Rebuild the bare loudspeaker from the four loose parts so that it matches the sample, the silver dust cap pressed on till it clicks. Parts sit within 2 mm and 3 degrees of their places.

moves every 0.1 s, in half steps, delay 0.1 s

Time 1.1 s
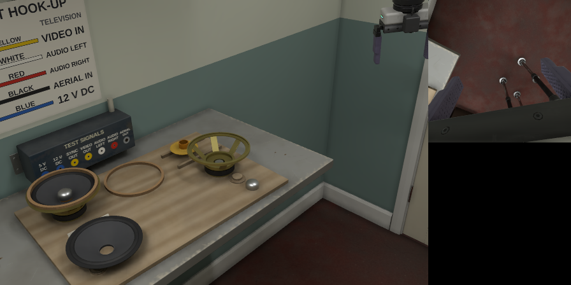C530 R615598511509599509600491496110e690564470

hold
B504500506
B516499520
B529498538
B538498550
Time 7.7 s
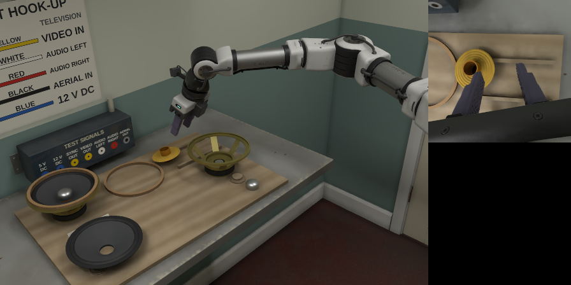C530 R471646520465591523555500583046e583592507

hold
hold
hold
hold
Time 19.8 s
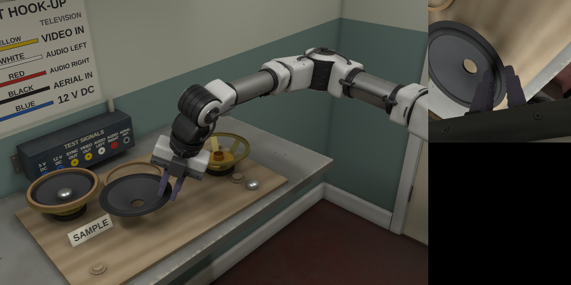C530 R471644439463593504592537490016e562596495

R568476581500518496500
R568478581500518496500
R568480581499518494500
R568480583499518494500
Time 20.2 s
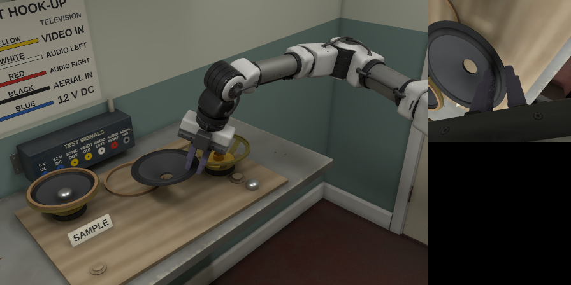C530 R487638458467594508591534476016e578593504

R568482583499518494500
R568484581500516496500
R568486581500516496500
R565490577500514496500
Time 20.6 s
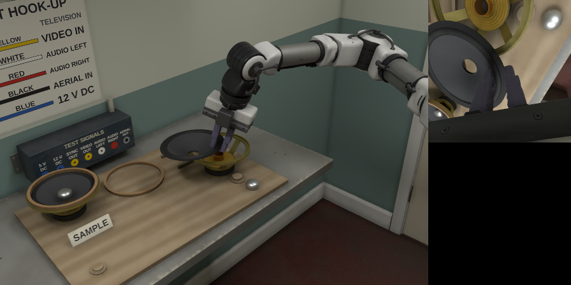C530 R501635475471595511589531465016e595591510

R561498572500512496500
R544510551500510496500
R526520533500506498500
R512516515
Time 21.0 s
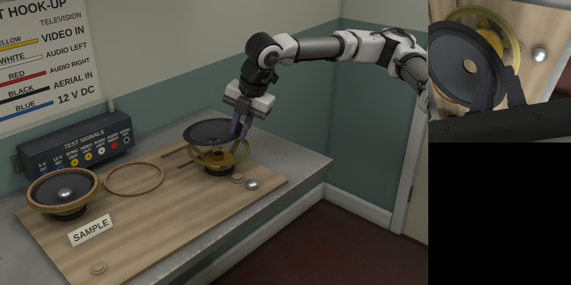C530 R512635488475596513586528458016e610591513

hold
hold
hold
R500514500
R500528502502500500500
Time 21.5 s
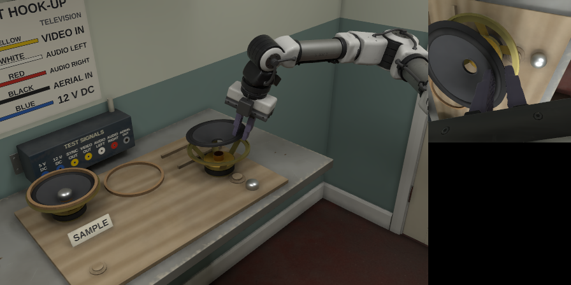C530 R513636489475596513586528457016e612592513

R500532502
R500526500
R500514498
R500504500
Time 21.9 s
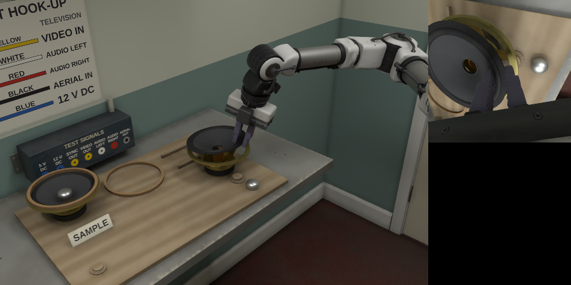C530 R513642490475596514586528458016e612595514

hold
hold
R500502500
R500504500
R500506500
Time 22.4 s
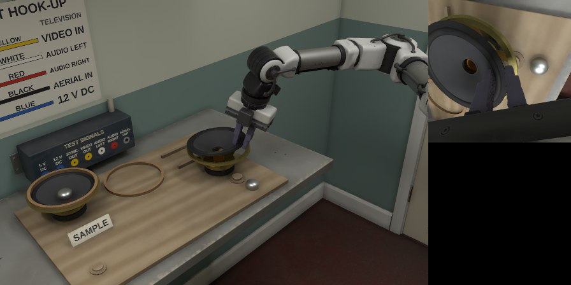C530 R513643490475596514586529458016e612595514

R500506500
R502506498e498512500
R504506498e504512502
R504506498500500502500
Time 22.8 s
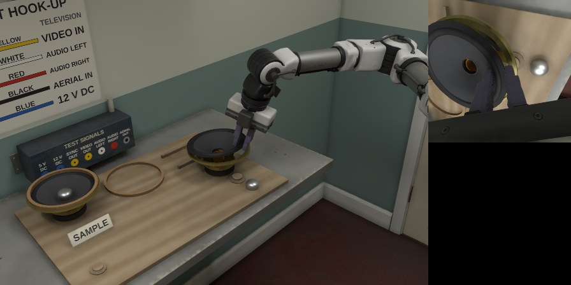C530 R513644490475596514586529458016e612596514

R502506500502500504500
R502506500502500504500
R500508500502500504500
R500508500
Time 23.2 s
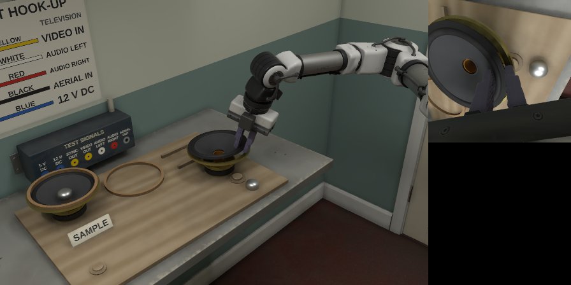C530 R514646489473595515585531458016e614598514

hold
hold
hold
R500500500500500500511
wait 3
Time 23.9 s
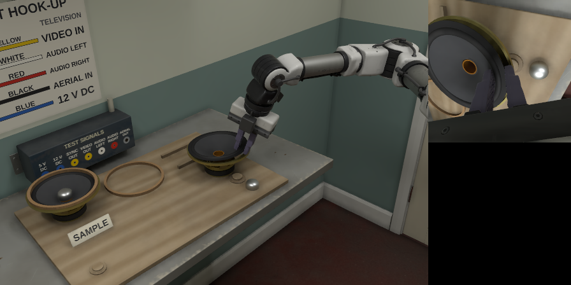C530 R514647489472595516585532458016e614598514

hold
hold
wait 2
R486476504504490500495
R469454508508478497500
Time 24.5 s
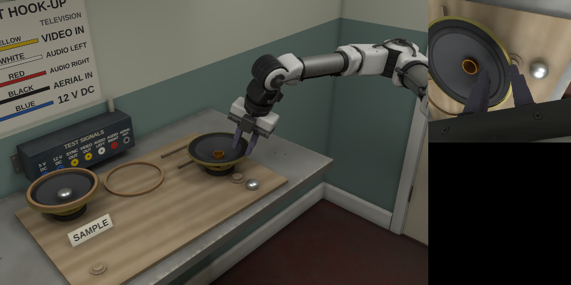C530 R514647489472595516585532458027e614598514

R438456517513462494500
R410476524519448494500
R398494528523442493500
R402504527523440493500
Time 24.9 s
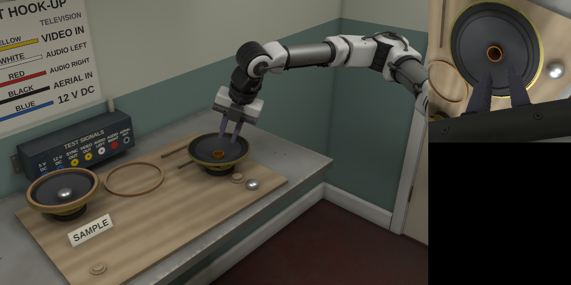C530 R502639493471594517594532484022e604593512

R406510527523440493500
R408514527523440493500
R408518525523438493500
R408520525523438493500
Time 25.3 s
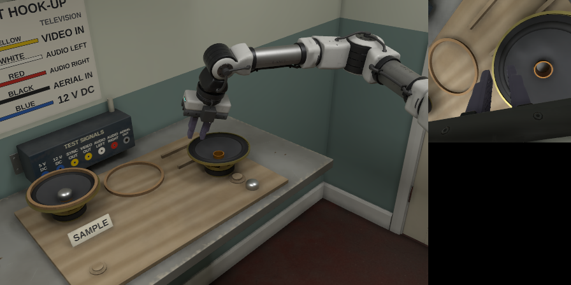C530 R482641498468593519592525530022e588592509

R408526525523440493500
R408532525523440493500
R410542522524442495500
R416548522522446496500
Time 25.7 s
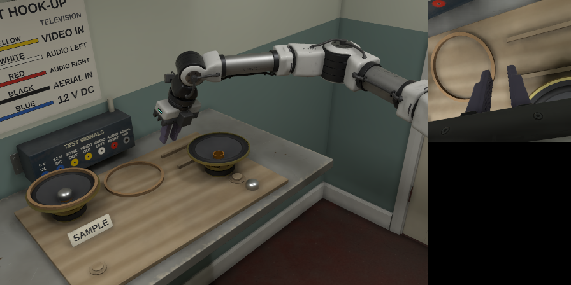C530 R462646503465592519570512570022e573594502

R440550517516458496500
R467546510512472499500
R487530506
R496512500502496500500
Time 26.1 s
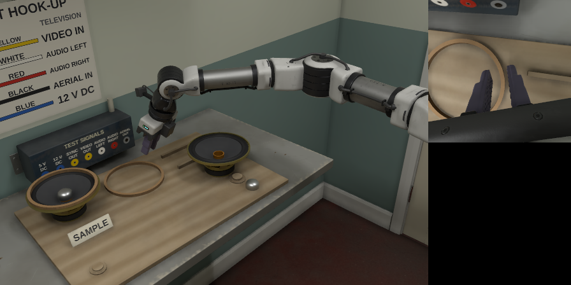C530 R450654506462591519547502588022e563600496

hold
hold
R502516500
R502532498
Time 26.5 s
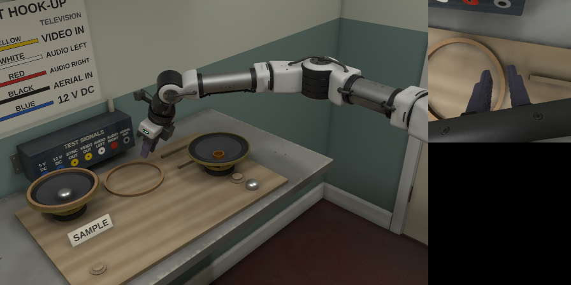C530 R449657506462590519544500590022e562601495

R502536498
R500528498
R500516500
hold
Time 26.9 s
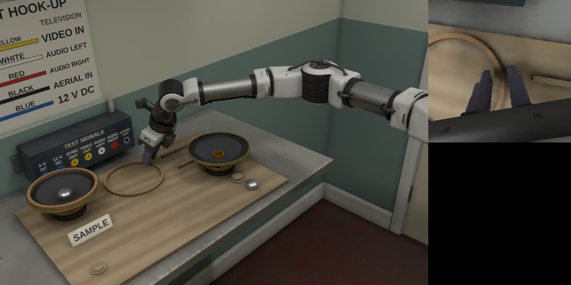C530 R449662506461590519544500590022e562604495

hold
hold
R500500500500500500484
hold
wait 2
